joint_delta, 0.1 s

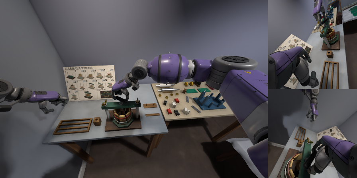R joints 106 43 -96 102 86 -46 0, 502 -55 227, 0 0 -100, 51 86 0, 34, tips 8 13 124, 18 80 126, 6 44 67, -10 42 60. L joints 94 58 -81 76 111 -59 -52, 551 282 203, 0 0 -100, -50 87 0, 21, tips 17 -22 106, 17 -72 108, 6 -44 74, -10 -40 66. Torso joints 485. Base. Camera 139 -25 605, 73 -22 -65, -29 -96 0

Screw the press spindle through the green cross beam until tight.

R507503491527421498628485t507505500i498495499m500500500r500500499 Li500500500m500500500r500500499 B500500500
